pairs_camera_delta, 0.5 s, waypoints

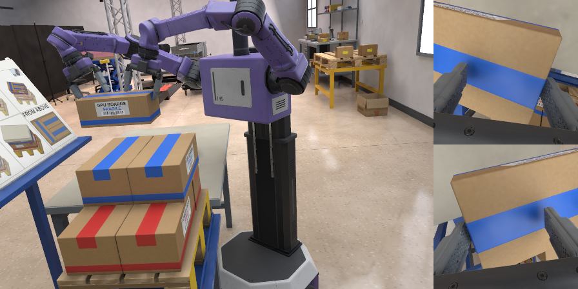R -443 -180 1219, 43 86 27, 90 -38 -24, 94. L -269 -187 1196, -26 90 34, 96 28 -1, 94. Base. Camera 565, -9 -94 -32

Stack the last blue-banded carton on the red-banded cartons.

R: position x=+43 y=-17 z=-32 rotation rx=-0.2 ry=+9.3 rz=+0.5 | L: position x=+21 y=-10 z=-53 rotation rx=+1.7 ry=+7.8 rz=+5.2 | base forward=+0 left=+0 turn_left=+0.0
